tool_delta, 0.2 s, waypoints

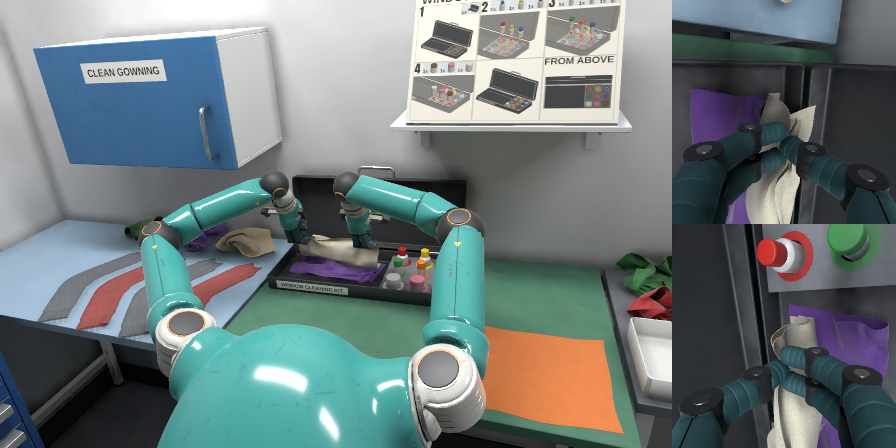R 36 595 1179, 17 86 49, -29 52 -80, 0, tips 0 -5 143, 12 5 145, -12 5 145. L -142 598 1243, 18 85 49, 29 -52 80, 0, tips 0 6 143, 12 -6 145, -12 -6 145. Base. Camera 698, -3 42 91, 100 8 0

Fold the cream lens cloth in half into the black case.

R500512501496501500500t500514492i500488494m500488494 L500488501503500500501t500486492i500511495m500512494 B500500500
